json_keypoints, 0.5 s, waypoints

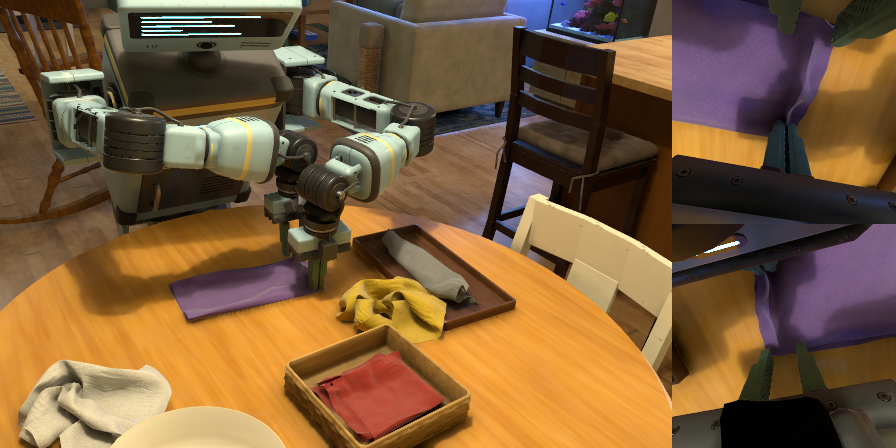R 409 82 39, 6 0 -100, -3 -100 0, 28. L 510 79 14, -5 0 -100, 4 100 0, 2. Base. Camera 1450 -469 717, -75 47 -47, 51 86 5
{"right": {"points": [401.6, 82.2, 158.3, 410.1, 106.1, 38.6, 408.6, 58.2, 38.5]}, "left": {"points": [515.3, 78.6, 133.7, 510.2, 89.4, 13.8, 509.3, 67.6, 13.8]}, "base": [0.0, 0.0, 0.000]}

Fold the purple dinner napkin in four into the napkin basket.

{"right": {"points": [383.3, 83.2, 139.7, 402.2, 107.6, 21.3, 400.7, 59.8, 20.9]}, "left": {"points": [515.2, 78.7, 130.7, 509.7, 89.9, 10.8, 508.8, 67.1, 10.9]}, "base": [0.0, -0.1, 0.000]}
